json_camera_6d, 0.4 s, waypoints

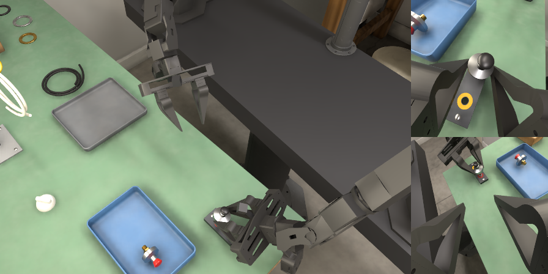R -31 -30 722, 29 94 16, -91 33 -27, 46. L 38 163 712, -68 6 73, 56 -61 57, 34. Camera 706, 1 -60 -80
{"right": {"position": [-0.031, -0.030, 0.722], "rotation": [0.306, 0.061, -0.950, -0.905, 0.328, -0.270], "gripper": 0.046}, "left": {"position": [0.038, 0.163, 0.712], "rotation": [-0.473, -0.794, -0.383, 0.556, -0.606, 0.568], "gripper": 0.034}}

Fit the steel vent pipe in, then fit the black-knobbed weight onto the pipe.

{"right": {"position": [-0.031, -0.030, 0.721], "rotation": [0.306, 0.059, -0.950, -0.905, 0.328, -0.271], "gripper": 0.046}, "left": {"position": [0.035, 0.166, 0.714], "rotation": [-0.471, -0.794, -0.386, 0.555, -0.606, 0.569], "gripper": 0.024}}
